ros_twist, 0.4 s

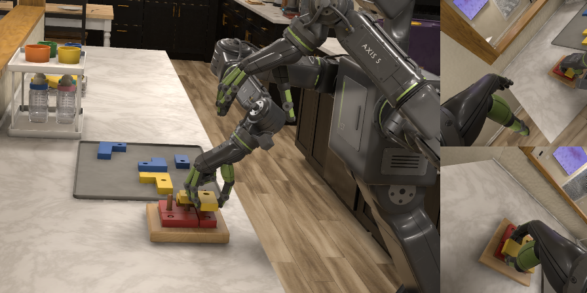R 432 105 1002, 3 -3 -100, 100 -1 3, 33, tips 15 24 124, 24 71 125, 6 71 125, -10 42 56, -22 42 51. L 402 348 1265, 0 -1 -100, -96 29 0, 96, tips 15 12 123, 21 -106 124, 4 -106 125, -13 -107 122, -28 -104 102. Base. Camera 687 1575 1555, -17 -95 -28, -98 15 9

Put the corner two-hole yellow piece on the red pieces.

right_twist: {linear: {x: -0.001, y: -0.004, z: -0.047}, angular: {x: 0.00, y: 0.00, z: 0.00}}
right_gripper: {position: 0.018}
right_thumb: {thumb_x: 0.000, thumb_y: 0.000, thumb_z: 0.000}
right_index: {index_x: 0.000, index_y: 0.000, index_z: 0.000}
right_middle: {middle_x: 0.000, middle_y: 0.000, middle_z: 0.000}
right_ring: {ring_x: 0.000, ring_y: 0.000, ring_z: 0.000}
right_little: {little_x: 0.000, little_y: 0.000, little_z: 0.000}
left_twist: {linear: {x: 0.000, y: 0.000, z: 0.000}, angular: {x: 0.00, y: 0.00, z: 0.00}}
left_gripper: {position: 0.096}
left_thumb: {thumb_x: 0.000, thumb_y: 0.000, thumb_z: 0.000}
left_index: {index_x: 0.000, index_y: 0.000, index_z: 0.000}
left_middle: {middle_x: 0.000, middle_y: 0.000, middle_z: 0.000}
left_ring: {ring_x: 0.000, ring_y: 0.000, ring_z: 0.000}
left_little: {little_x: 0.000, little_y: 0.000, little_z: 0.000}
cmd_vel: {linear: {x: 0.000, y: 0.000}, angular: {z: 0.000}}
